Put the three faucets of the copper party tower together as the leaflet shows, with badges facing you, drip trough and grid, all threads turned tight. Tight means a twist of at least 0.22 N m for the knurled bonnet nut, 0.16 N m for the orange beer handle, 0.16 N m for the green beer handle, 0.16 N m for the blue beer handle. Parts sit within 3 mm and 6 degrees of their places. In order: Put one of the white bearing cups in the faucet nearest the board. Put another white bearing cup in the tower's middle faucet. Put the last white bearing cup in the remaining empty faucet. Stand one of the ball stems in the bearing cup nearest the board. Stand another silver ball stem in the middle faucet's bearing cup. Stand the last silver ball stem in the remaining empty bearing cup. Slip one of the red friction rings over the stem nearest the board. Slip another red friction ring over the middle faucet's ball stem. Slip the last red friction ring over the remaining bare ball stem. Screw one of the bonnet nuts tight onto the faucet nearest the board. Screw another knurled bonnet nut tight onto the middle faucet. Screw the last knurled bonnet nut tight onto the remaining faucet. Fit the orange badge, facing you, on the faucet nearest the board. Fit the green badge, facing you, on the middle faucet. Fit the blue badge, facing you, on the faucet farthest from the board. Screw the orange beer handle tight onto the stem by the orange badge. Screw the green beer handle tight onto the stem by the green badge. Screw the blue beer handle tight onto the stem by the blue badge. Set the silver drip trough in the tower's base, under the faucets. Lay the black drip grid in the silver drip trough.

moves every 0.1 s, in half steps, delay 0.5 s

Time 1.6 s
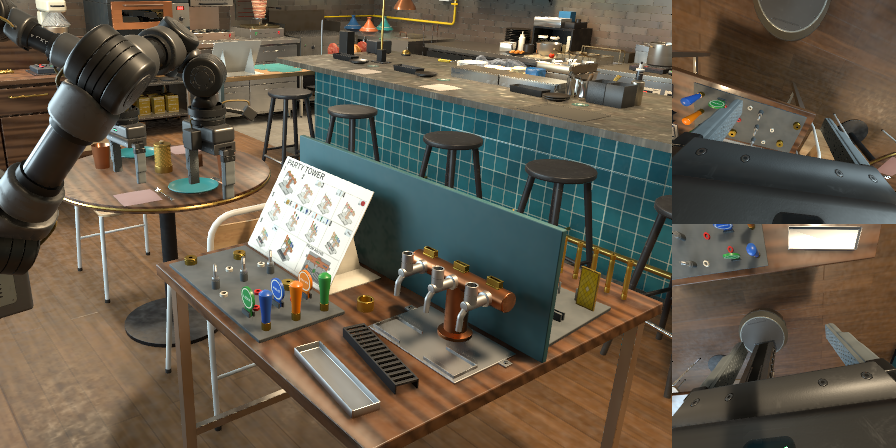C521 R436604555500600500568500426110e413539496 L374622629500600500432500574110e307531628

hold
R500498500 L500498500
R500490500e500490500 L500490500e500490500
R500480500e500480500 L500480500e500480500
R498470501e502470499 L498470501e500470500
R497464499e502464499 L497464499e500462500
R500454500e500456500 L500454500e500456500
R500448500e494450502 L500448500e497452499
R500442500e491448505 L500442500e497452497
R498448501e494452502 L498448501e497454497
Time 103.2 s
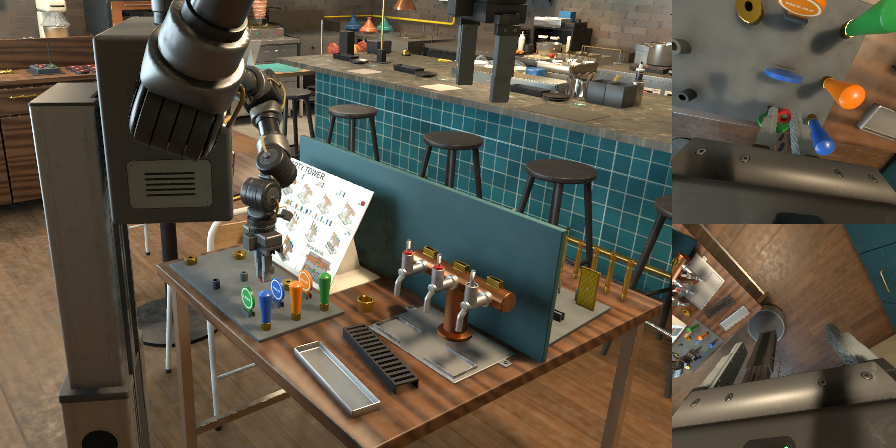C521 R539537452500600500515500401110e488472416 L456679616501600500560499420019e452577673

L628460442e586458435
L630460442e580454431
L629460444
L628460442
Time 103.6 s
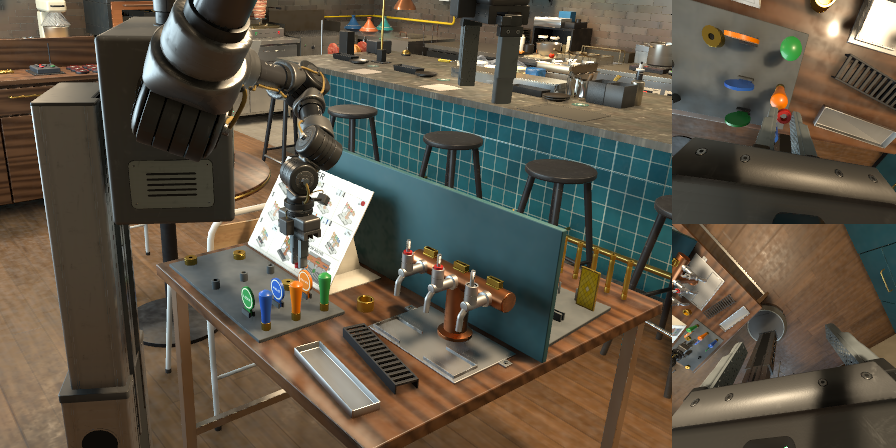C521 R540537452500600500515500401110e488472416 L480666606500600500560500420019e479571662

L628460442
L626460443
L629458444
L629460444e549466406
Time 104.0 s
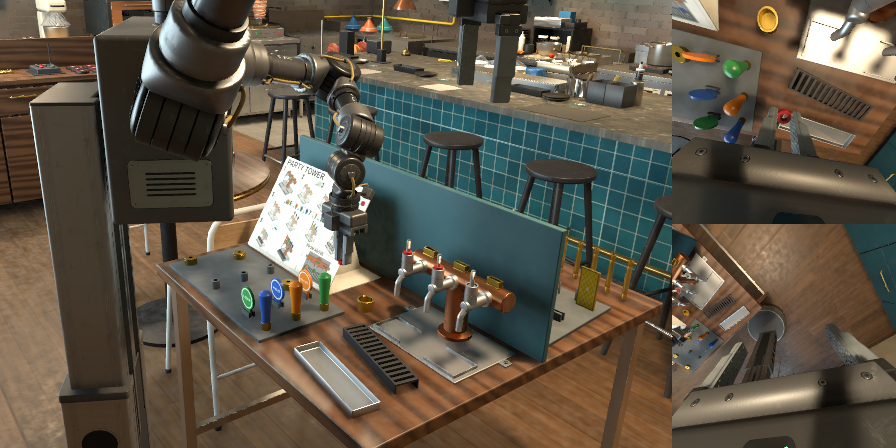C521 R539537452500600500515500401110e488472416 L502660596500600500560500420019e497563649

L625462444e547452394
L621462447e542458387
L609464453e529470391
L589476462
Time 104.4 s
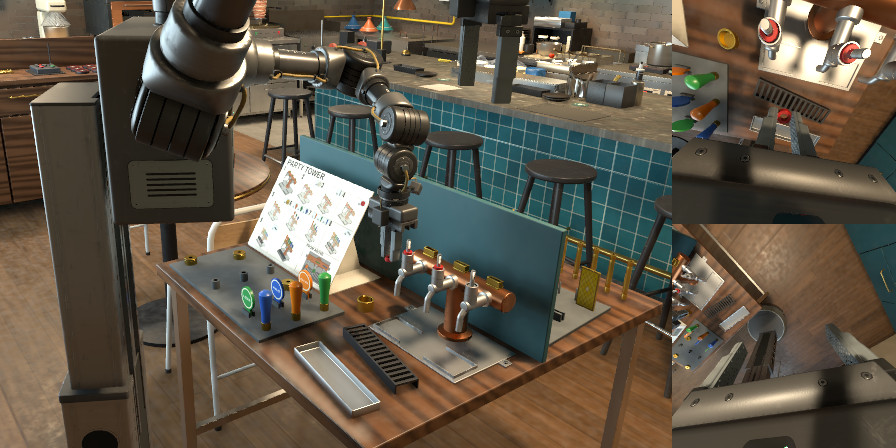C521 R540537452500600500515500401110e488472416 L531651583500600500560500420019e509557634

L559498476
L536516488
L514526497
L504524501
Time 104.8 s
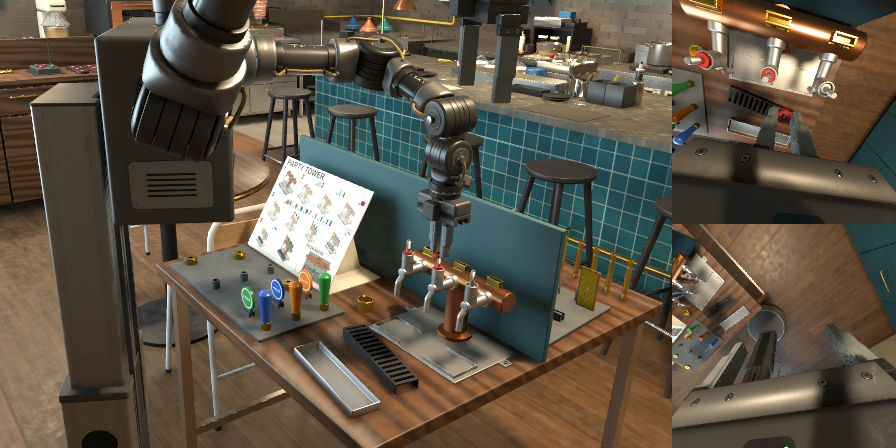C521 R540537452500600500515500401110e488472416 L556643572500600500559501420019e518549613

L501518502
L500512500
hold
L498504501
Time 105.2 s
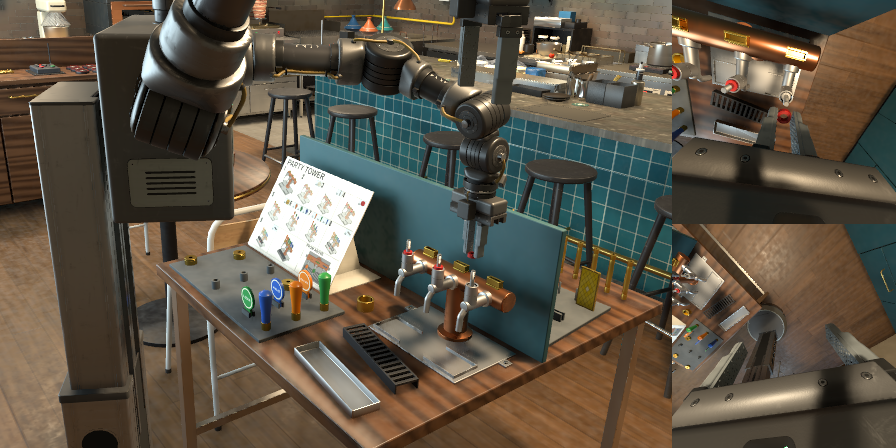C521 R540537451500600500515500401110e488472416 L570641566500600500559500420019e522549596

hold
hold
hold
hold
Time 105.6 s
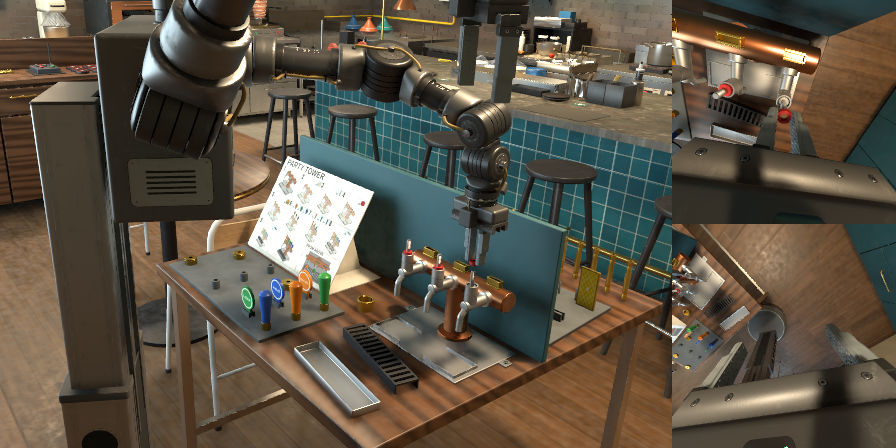C521 R540537452500600500515500401110e488472416 L570645566500600500560500420019e522552595

hold
L499506498
L500510500
L500514500
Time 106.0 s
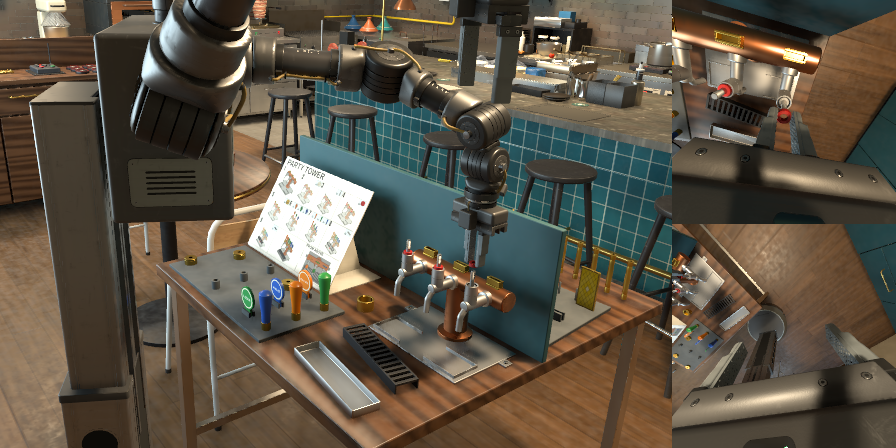C521 R540537452500600500515500401110e488472416 L570646566500600500560500420019e522552595

L500510500
L500510500
L500510500
L500508500
hold
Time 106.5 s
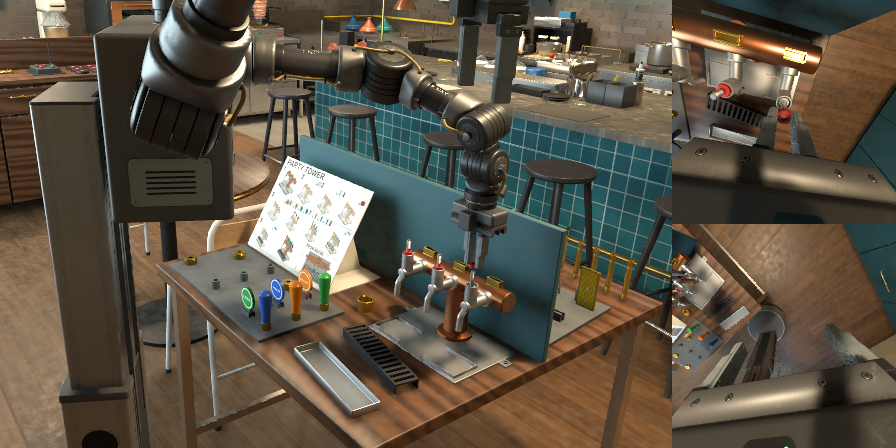C521 R539537452500600500515500401110e488472416 L570647566500600500560500420019e521553595

hold
L498512501
L498522501
L500530500
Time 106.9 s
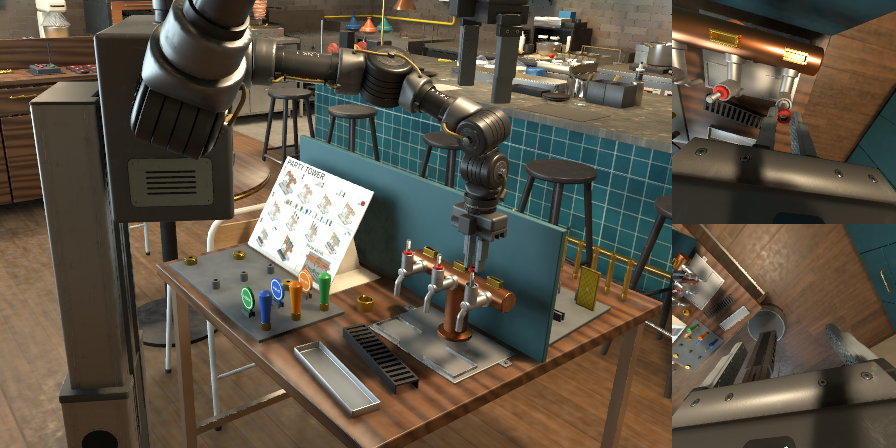C521 R540537452500600500515500401110e488472416 L570649566500600500560500420019e521554594

L502528499
L500524500
L498514501
L500508500
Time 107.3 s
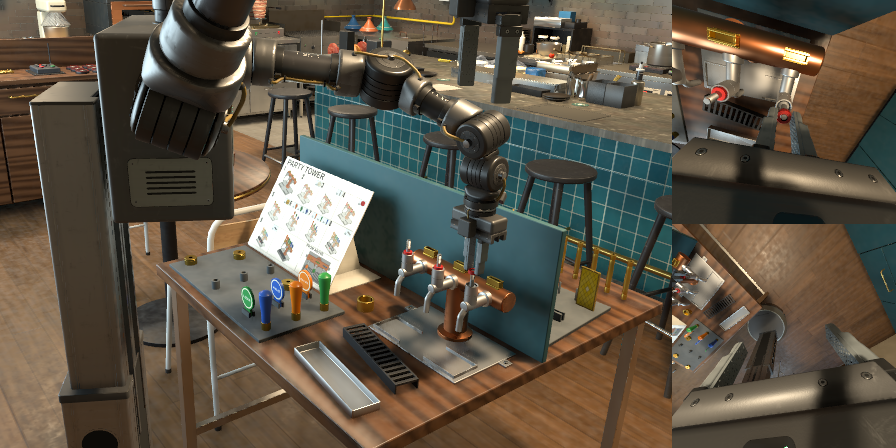C521 R539537452500600500515500401110e488472416 L570651566500600500560500420019e521555594

L500508500
hold
hold
hold
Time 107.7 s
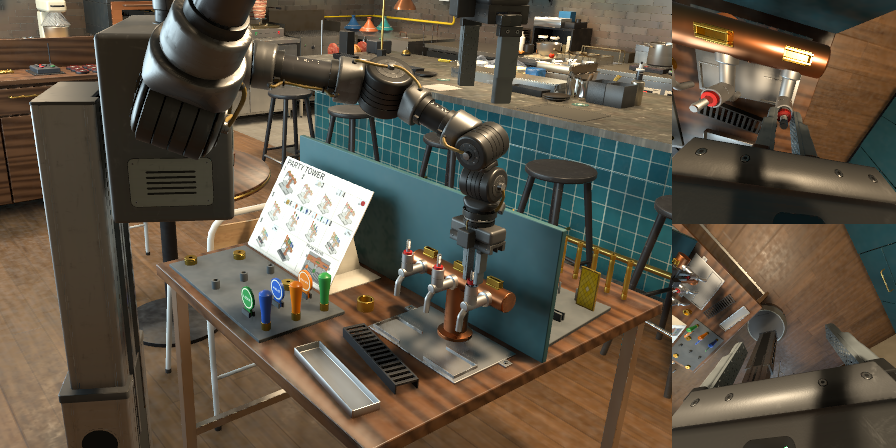C521 R540537452500600500515500401110e488472416 L570656566500600500560500420019e521559592

L500500500500500500510
L498500501500500500509
hold
hold
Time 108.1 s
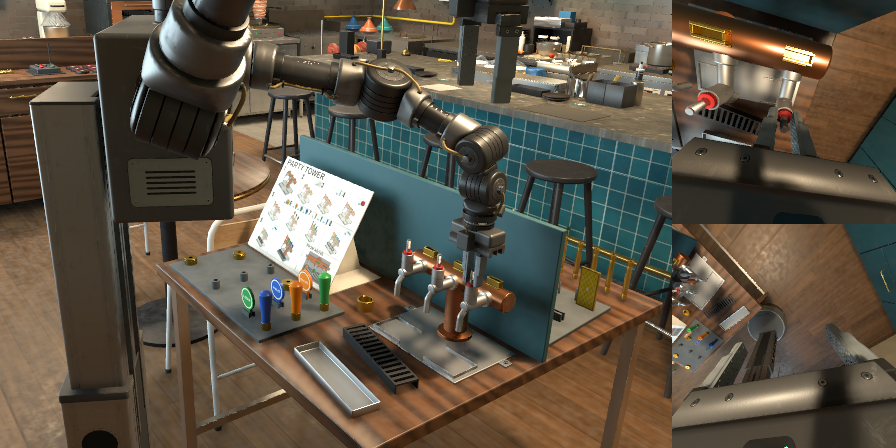C521 R540537452500600500515500401110e488472416 L570657566500600500560500420019e521561591

L500496500
L500478500
L499456503
L492434509500502500500
L479430518500504500500
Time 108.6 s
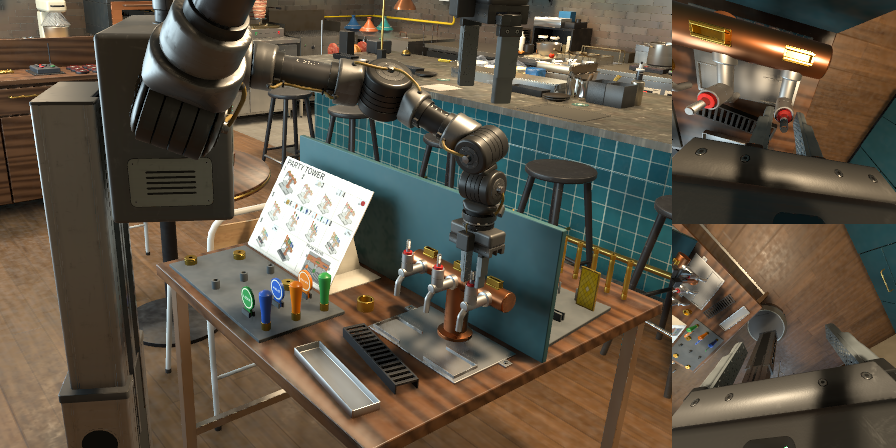C521 R540537452500600500515500401110e488472416 L570657566500600500560500420029e521561591

L455454536498508501500
L432488556498510501503
L410516577501514502500e469496620
L400528584501516502505e460500619
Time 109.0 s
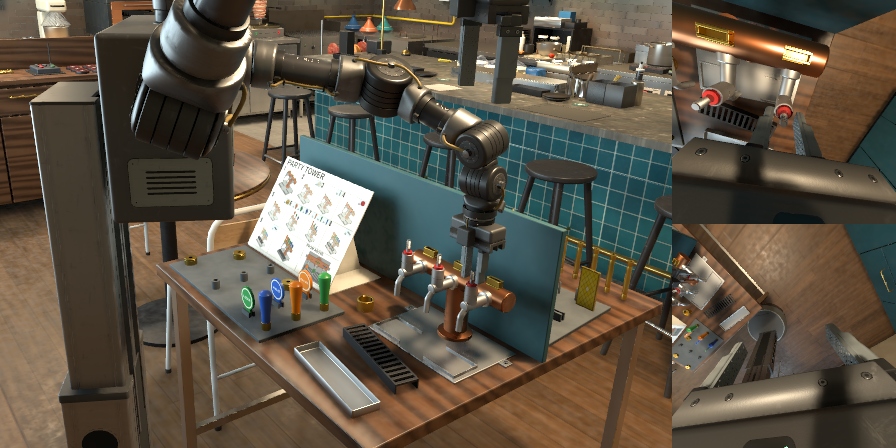C521 R540537452500600500515500401110e488472416 L570653566500600500560500420028e521558593

L391536589501518502500e450508620
L391536589498518501500e445510613
L388538588498518501500e439512607
L387536591500518500503e429518604
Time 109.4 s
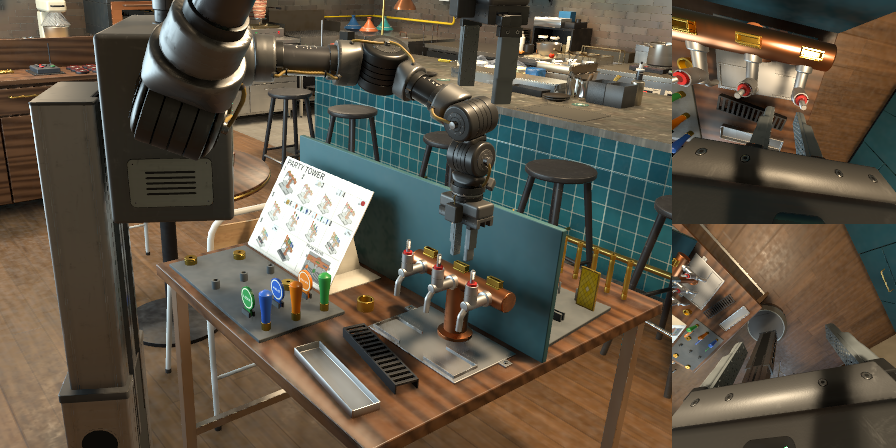C521 R539537451500600500515500401110e488472416 L562644573501600500556500417028e519550609

L389538590501518502500e426520594
L389536592501518502500
L389538590501518502500
L389536590500518500504
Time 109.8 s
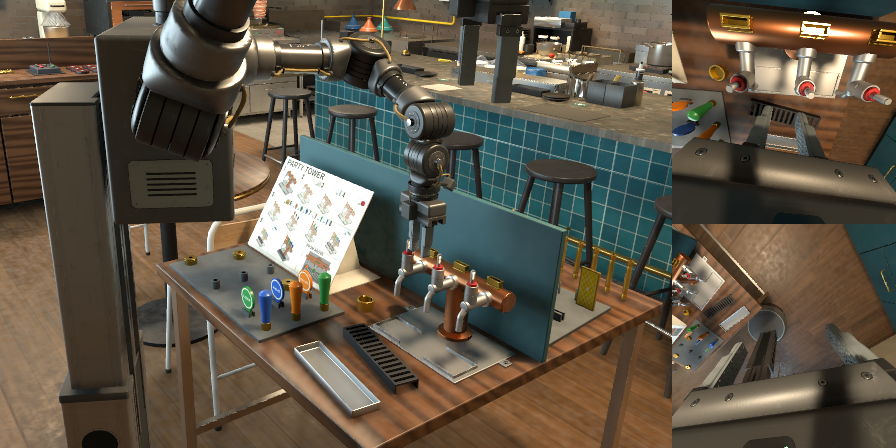C521 R540537452500600500515500401110e488472416 L541651590501600500546500411033e510551633

L389536590500518500500
L389536590500518500500e374526576
L387538591500518500500
L389538592500518500503
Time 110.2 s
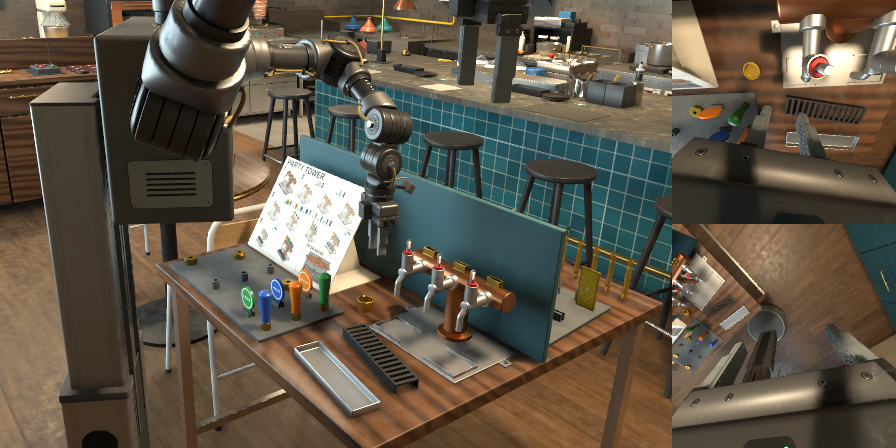C521 R539537452500600500515500401110e488472416 L519658608500600500534500406036e495554652

L391538589500518500500
L398544585500518500500e375508531
L417558568500514500500
L439574552500510500500
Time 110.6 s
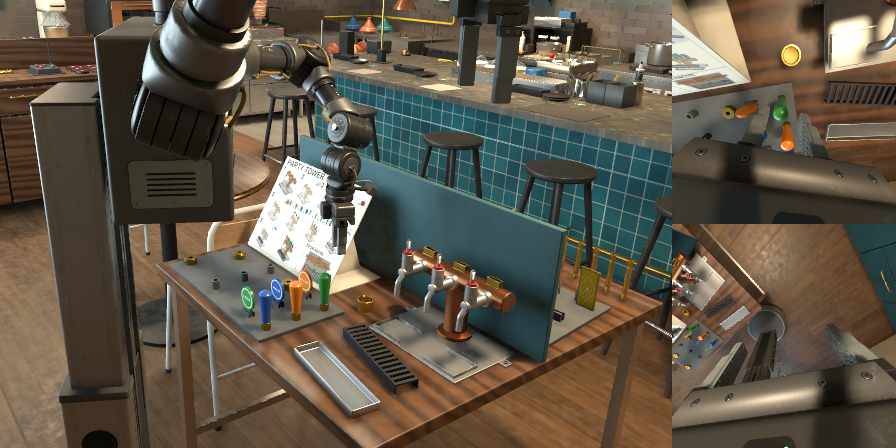C521 R540537452500600500515500401110e488472416 L497665626500600500522500402040e473559669

L467574528500506500500
L485564513
L501540502
L500522500
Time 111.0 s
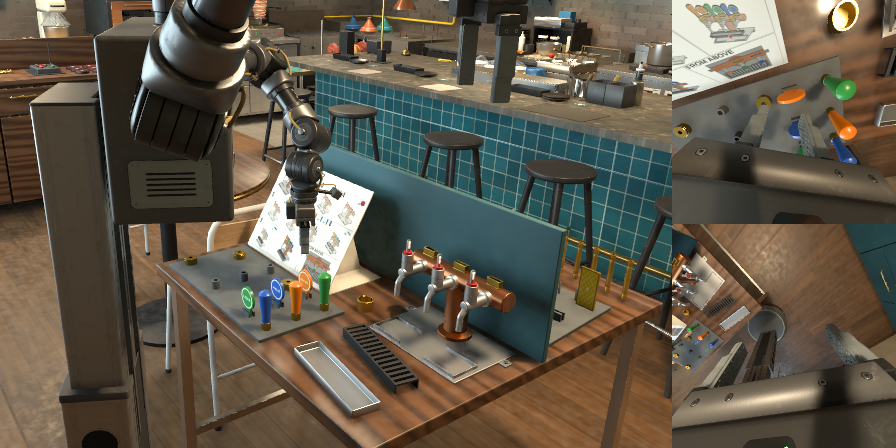C521 R539537452500600500515500401110e488472416 L475673644500600500510500400043e447561679

L499508498
hold
hold
hold
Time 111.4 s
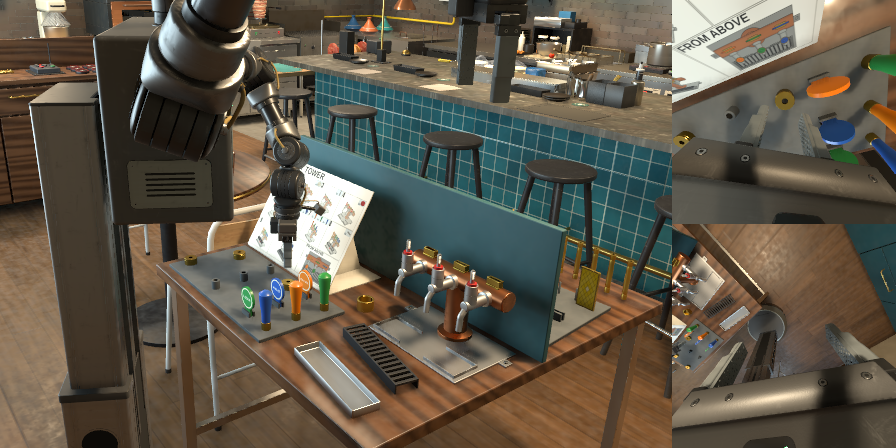C521 R539537452500600500515500401110e488472416 L467687651500600500505500400043e442566678

hold
L500516500
L499534498
L497548497
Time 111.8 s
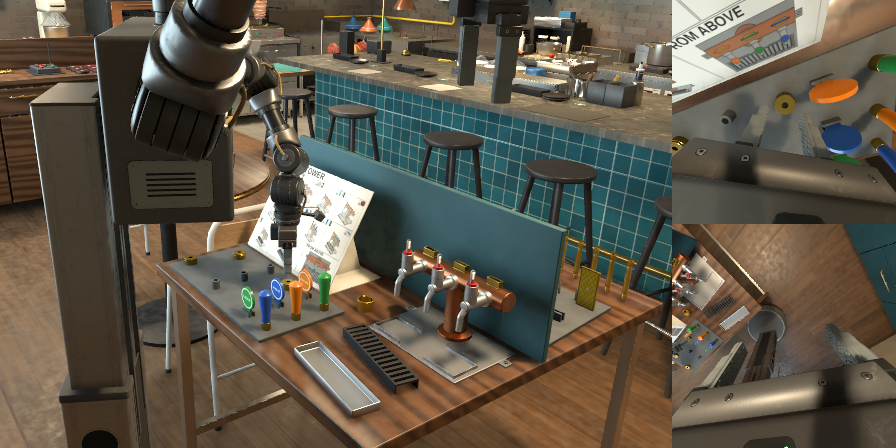C521 R539537452500600500515500401110e488472416 L467690651500600500505500400043e444568678

L499552498
L497544499
L500532500
L500516500
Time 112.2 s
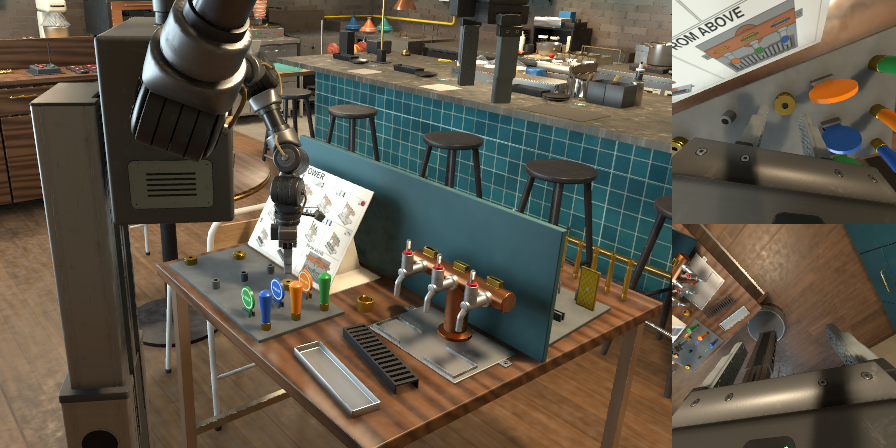C521 R540537452500600500515500401110e488472416 L467691651500600500505500400043e444569677

hold
hold
L500500500500500500483
hold
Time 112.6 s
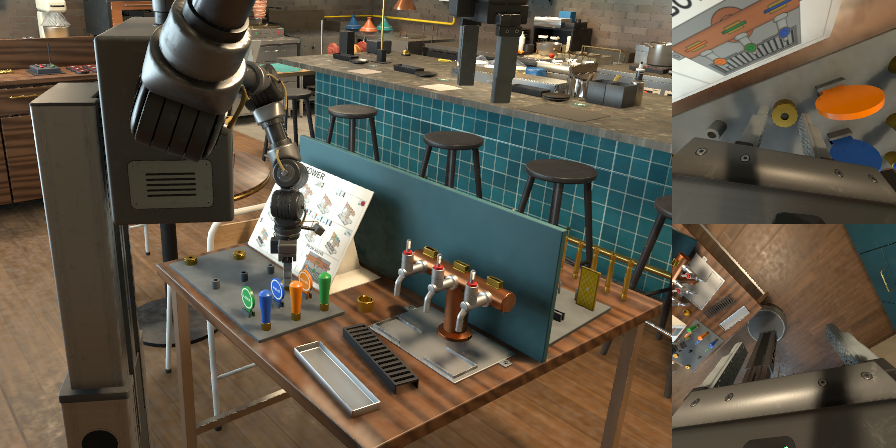C521 R540537452500600500515500401110e488472416 L466701651500600500505500400043e448576675

hold
hold
hold
hold
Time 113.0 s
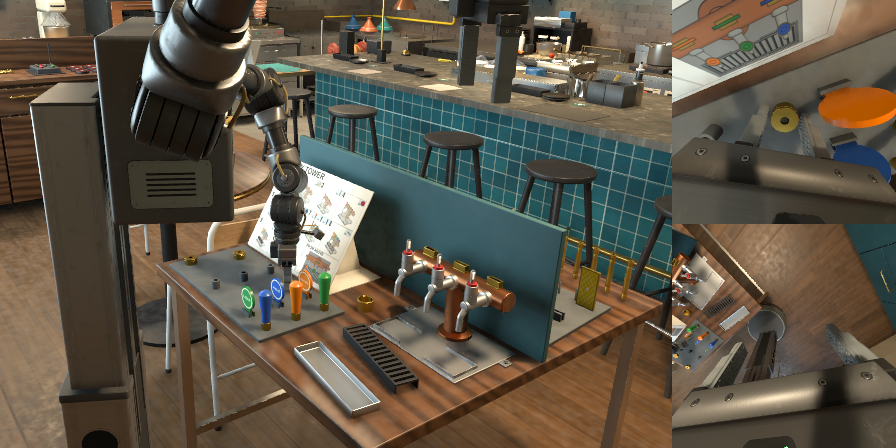C521 R539537452500600500515500401110e488472416 L466703651500600500505500400043e449577674

L500478500
L500454500
L500424500
L501408497500498500500
L510392492500486500500
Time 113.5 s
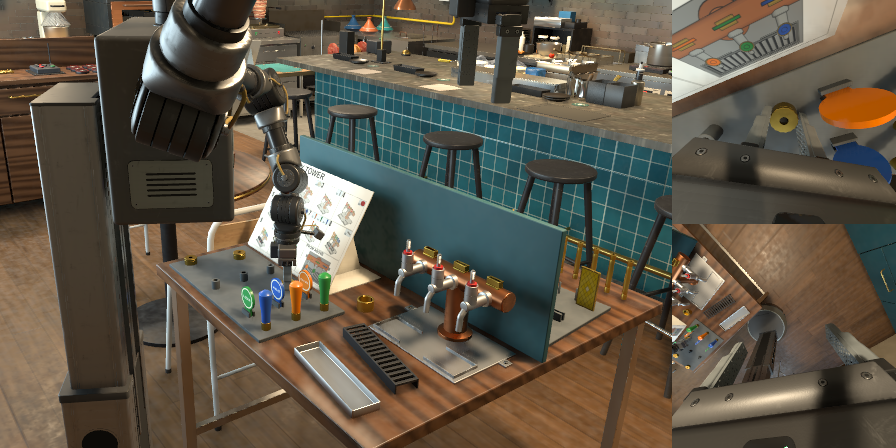C521 R540537452500600500515500401110e488472416 L466703651500600500505500400034e449577674

L525392485500470500500
L547410471500444500500
L565436461501422502500
L579452452499406503500e572494489
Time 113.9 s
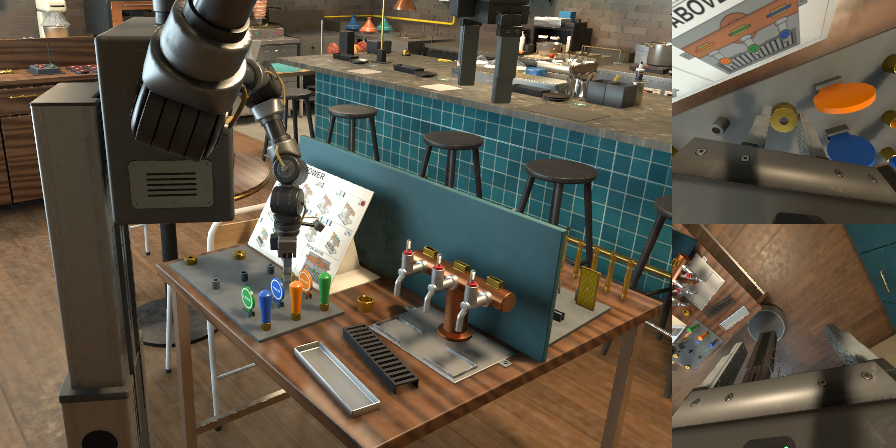C521 R540537452500600500515500401110e488472416 L466695651500600500505500400034e445572676

L583458451500402500500
L583458451500400500500
L578460451500400500500
L580458450500400500500
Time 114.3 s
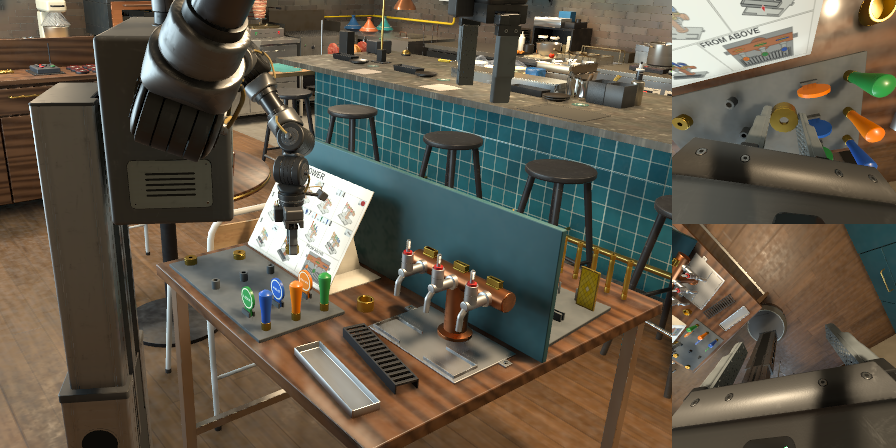C521 R539537452500600500515500401110e488472416 L471675648501600500525500403034e439561680

L580458450500400500500
L583458451500400500500e581490464
L581460452500400500500e578488461
L580460450500398500500e575484460
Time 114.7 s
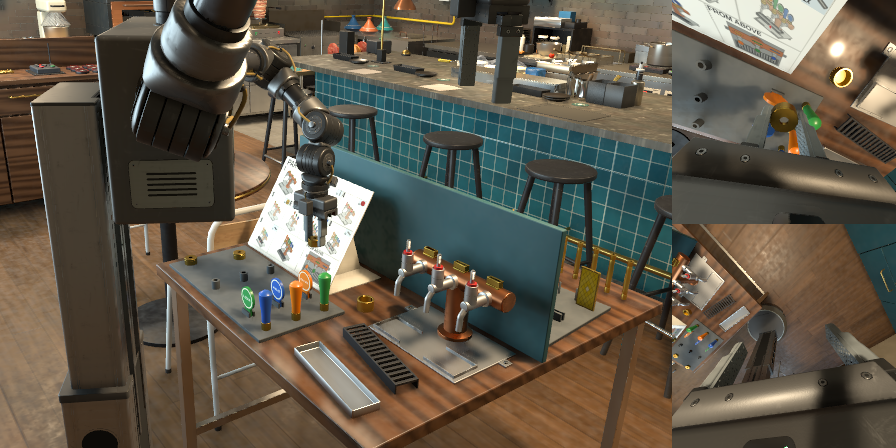C521 R540537452500600500515500401110e488472416 L487666639500600500579500438034e454561677

L578460451498400501500e572480457
L578460451500402500500e575468452
L579458452500402500500e571466449
L579458452500402500500e568460446
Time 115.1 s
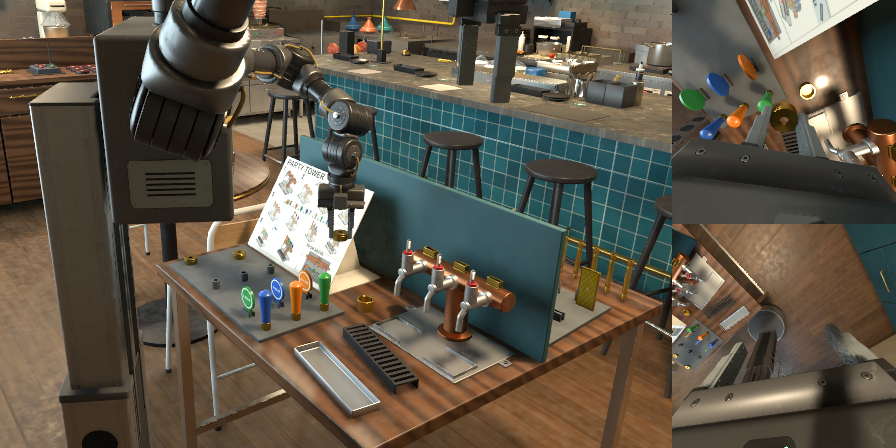C521 R539537452500600500515500401110e488472416 L501658630500600500600500494034e469560671

L578460451499402498500e565460442
Re500498500 L570464456499412498500e556460446
L558472464500426500500e544478454
L539492477500448500500e529496467
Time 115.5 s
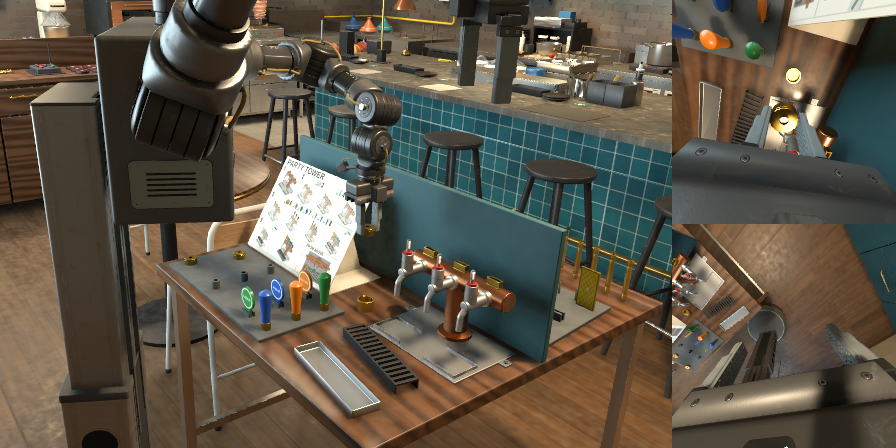C521 R540537452500600500515500401110e488472416 L519650619500600500575500566034e484556662

L523514488500468500500
L511524496499486498500
L504522499
L500516500
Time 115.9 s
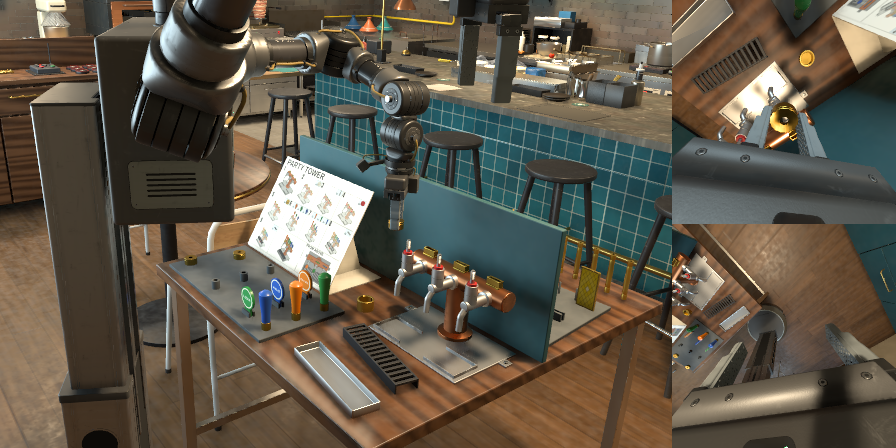C521 R540537452500600500515500401110e488472416 L533643611500600500526500596034e497548651

L498510501500500500500
L499506498
hold
L500502500
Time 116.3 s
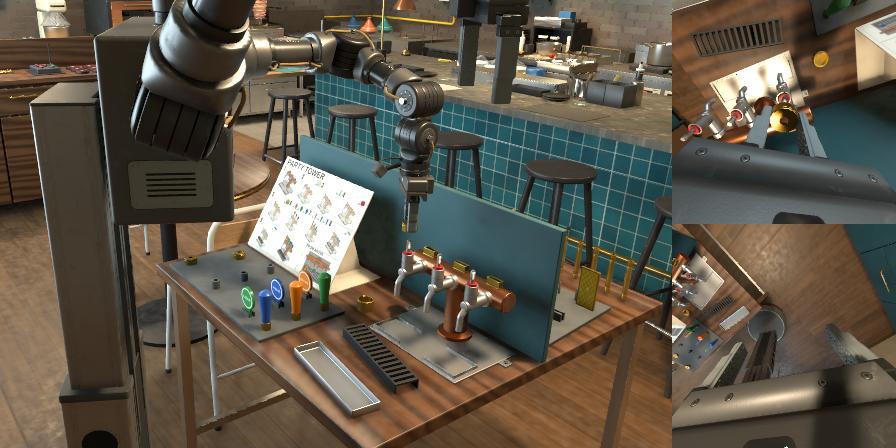C521 R540537452500600500515500401110e487472416 L540643606500600500493500600034e502549645

hold
hold
hold
hold
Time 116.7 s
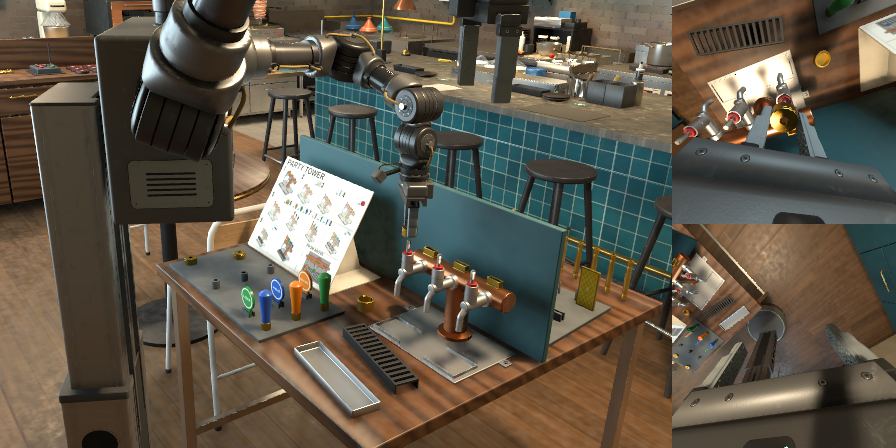C521 R540537452500600500515500401110e487472416 L540645606500600500493500600034e502551645

L497508499
L497518499
L498526501
L498524501
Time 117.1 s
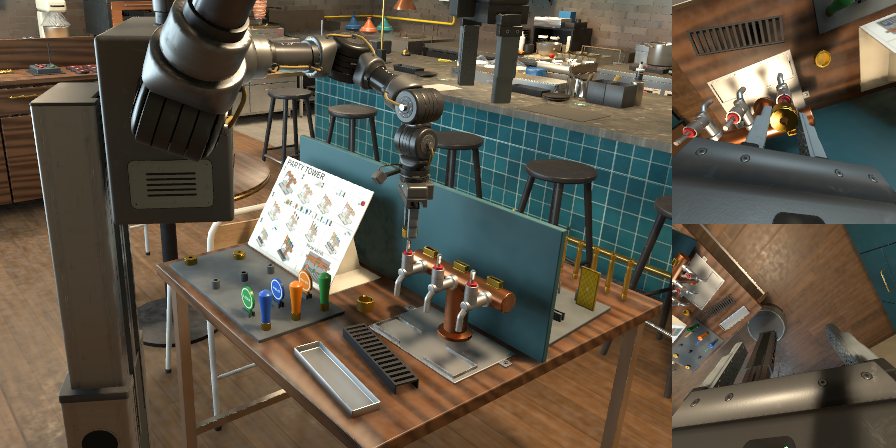C521 R540537452500600500515500401110e487472416 L540646606500600500493500600034e502551645

L498518501
L500512500
L500510500
L500510500
hold
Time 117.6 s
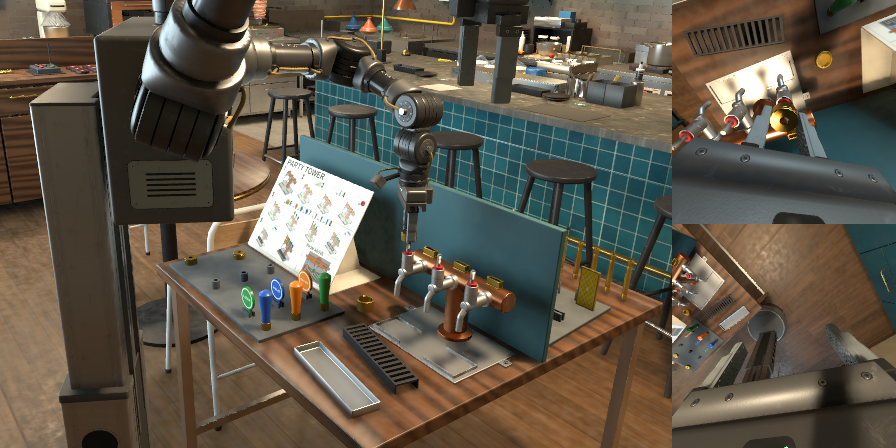C521 R539537452500600500515500401110e487472416 L540649606500600500493500600034e502553645

L500502500
hold
hold
L498510501502500487500
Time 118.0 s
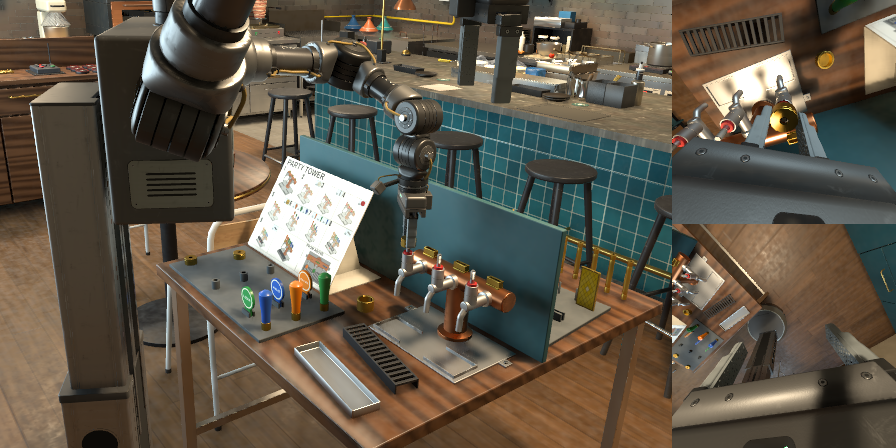C521 R540537452500600500515500401110e487472416 L540652606500600500493500600034e502555644

L496518499503500476500
L494520500502500474500
L496512499500500481500
L500508500499500490500
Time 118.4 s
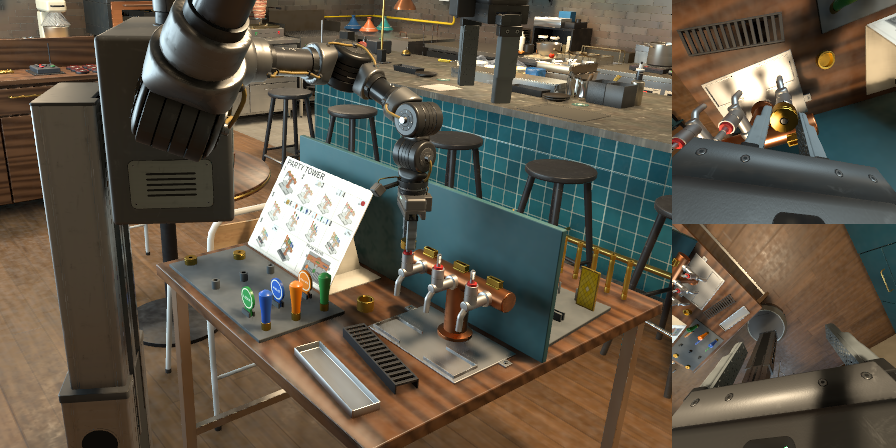C521 R540537452500600500515500401110e487472416 L540653606500600500493500600034e502556644

L502506499
L504504501
L506502500501500502500
L504502501499500511500
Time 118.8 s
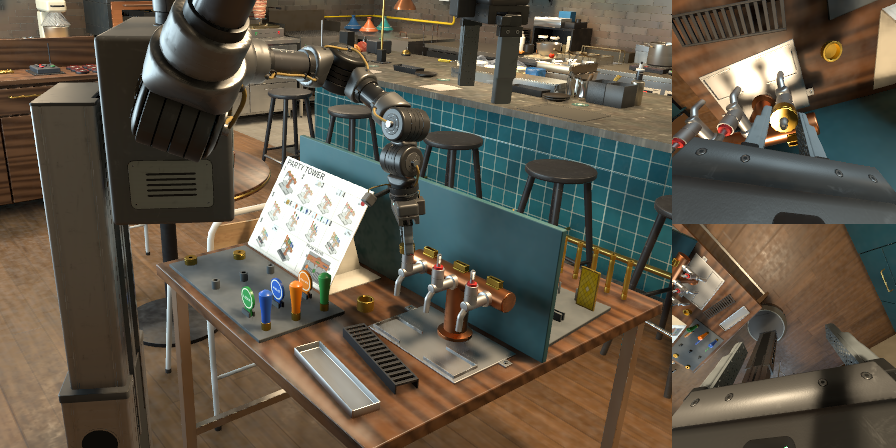C521 R539537452500600500515500401110e487472416 L540656606514599502493499600034e499558648

L504502501500500519500
L502502499499500522500e526492470
L500502500498500520500
L497502499498500513500
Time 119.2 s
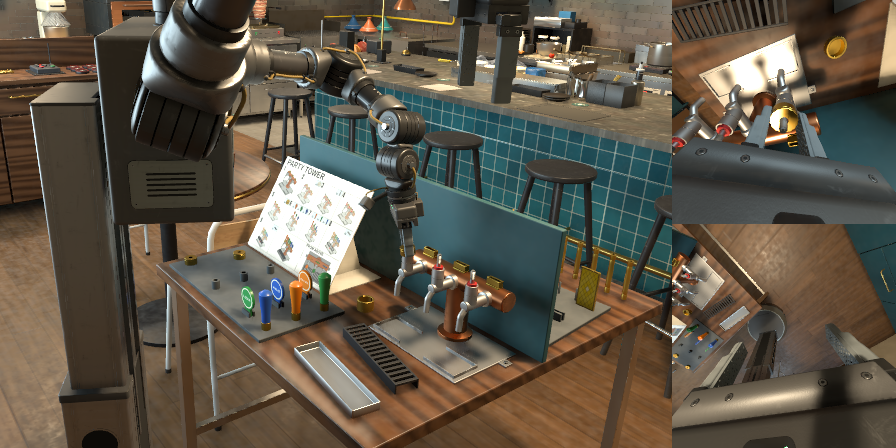C521 R540537452500600500515500401110e487472416 L540657606517599501493500600034e497560649

hold
hold
hold
hold
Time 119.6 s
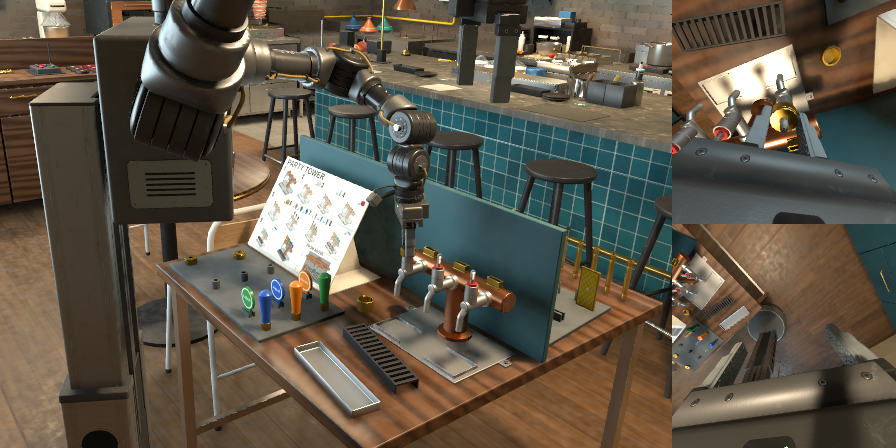C521 R539537452500600500515500401110e487472416 L540658606504600500493500600035e501559645

L498502501501548502500
L497502499501598502500e511482490
L497502499501628502500
L497502499503630501500
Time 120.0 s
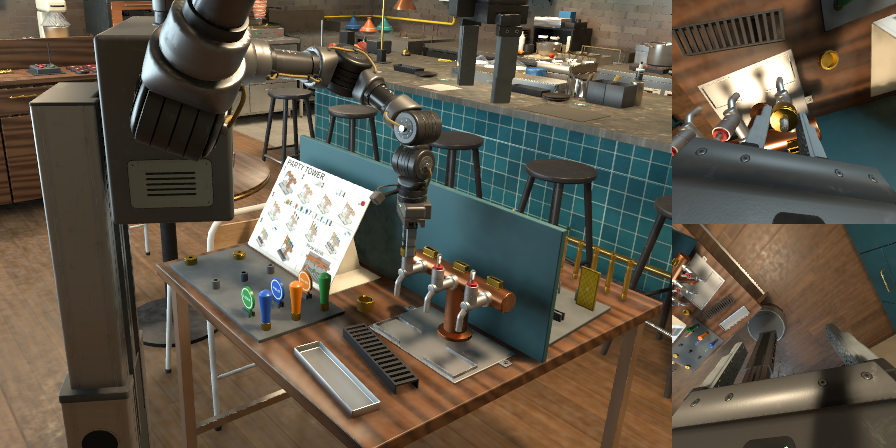C521 R539537452500600500515500401110e488472416 L540658606501600500493500600035e502559644

L498502501502630499500e511474488
L498502501502630499500
L498502501502632499500e511482488
L498502501502632499500
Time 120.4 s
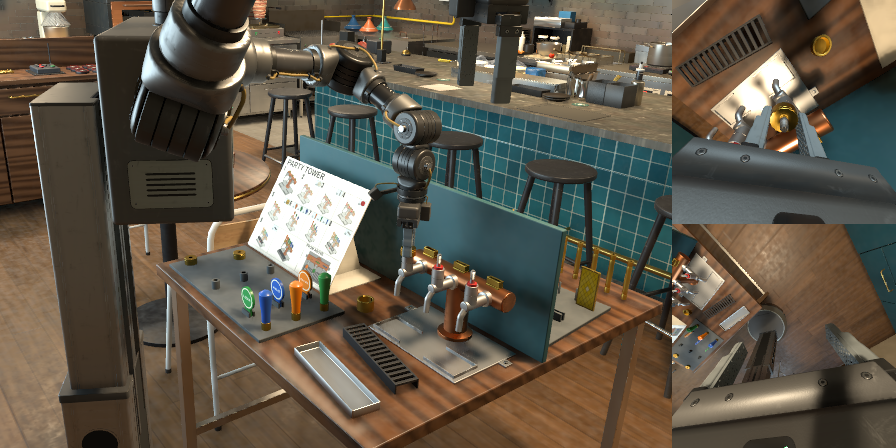C521 R539537452500600500515500401110e488472416 L540658606501600500534500594034e503557643

L498502501502630499500e503502497
L498502501502628499500
L498502501500630500500e497508503
L498502501500630500500
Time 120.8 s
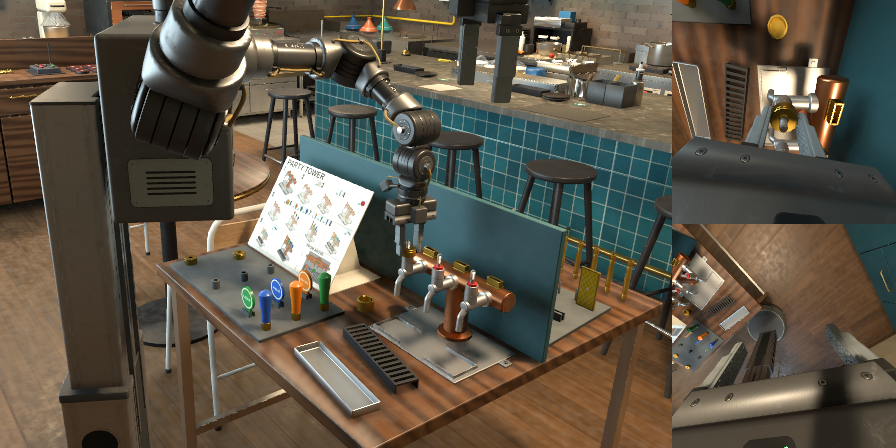C521 R539537452500600500515500401110e488472416 L540658606500600499595500532034e505552641

L498502501500630500500e497506503
L498502501500630500500
L500502500500630500500e498502501
L500502500500630500500e500506500
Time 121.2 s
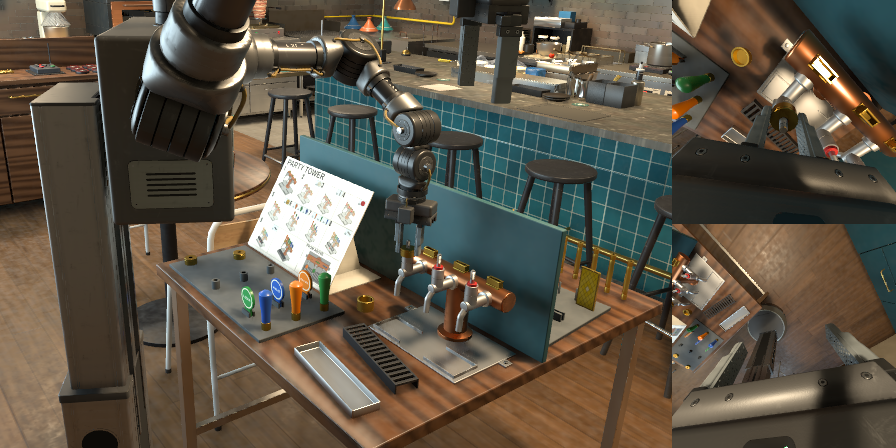C521 R540537452500600500515500401110e488472416 L540658606500600500585500447034e505551640

L500502500500630500500
L500502500500630500500e500502500
L500502500500630500500
L500502500500630500500e497506503
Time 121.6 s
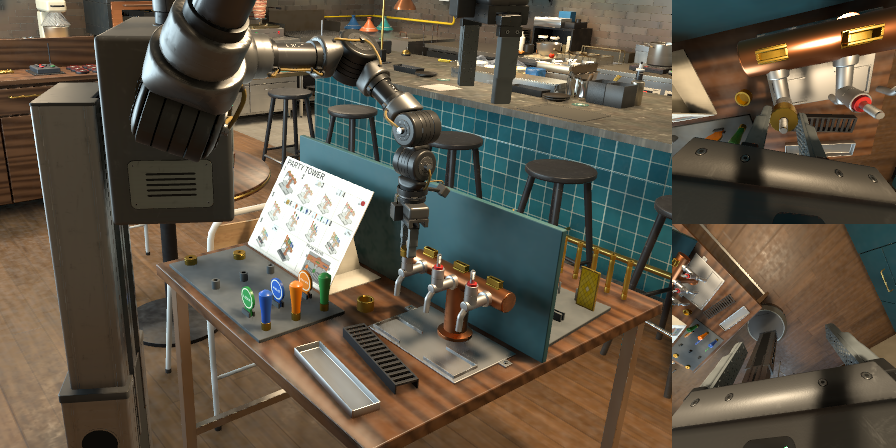C521 R540537452500600500515500401110e488472416 L540658606500600500511500401034e505551640

L500502500500628500500
L500504500500620500510e497510503
L500502500500580500507
hold
